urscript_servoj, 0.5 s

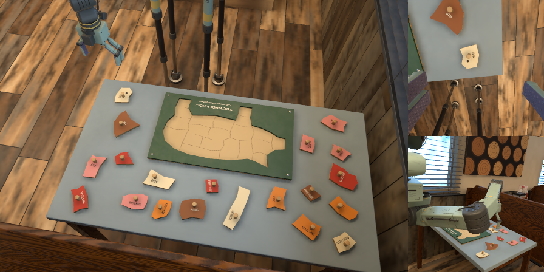R joints 72 102 -71 111 -72 102 -137, 642 -109 233, 0 0 -100, 0 -100 0, 120. Torso joints 606. Base. Camera 1339 454 1069, -50 -13 -86, -27 96 0
servoj([1.2603, 1.7785, -1.2473, 1.9441, -1.2531, 1.7867, -2.3890])
rq_move(0)
set_torso([0.606])
set_base([0.000, 0.000, 0.0000])

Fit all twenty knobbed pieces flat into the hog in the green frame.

servoj([1.2607, 1.7795, -1.2460, 1.9460, -1.2520, 1.7868, -2.3872])
set_base([0.132, -0.045, 0.0728])
